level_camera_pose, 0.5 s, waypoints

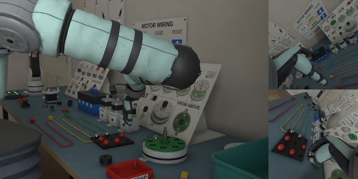R -19 259 951, 0 100 1, -19 -1 98, 13, tips 12 24 104, 20 49 105, 6 50 105. L -338 -26 1176, 0 100 -1, -64 -1 -76, 81, tips 13 10 103, 18 -89 104, 3 -90 105. Base. Camera 339, 0 16 99, 100 0 0
R495565488500600501481499598013t500500500i500500500m500500500 L416493544500600499436499424081t500500500i500500500m500500500 B500500500

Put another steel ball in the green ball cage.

R511565462500600500488500599000t500507498i499496498m499495498
